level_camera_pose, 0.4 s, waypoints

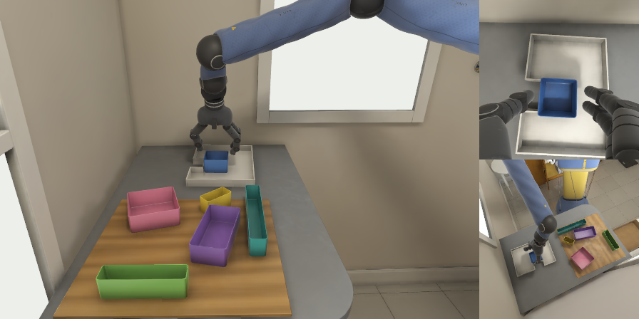R -74 418 1062, 0 92 39, 100 1 -1, 91, tips 0 -58 177, 15 56 178, -15 56 178. Base. Camera 506, 0 40 92, 100 -1 0
R481604515500592539600501499091t500500500i500500500m500500500 B500500500

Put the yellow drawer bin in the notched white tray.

R481602513499593536600502496066t500513500i500487500m500487500
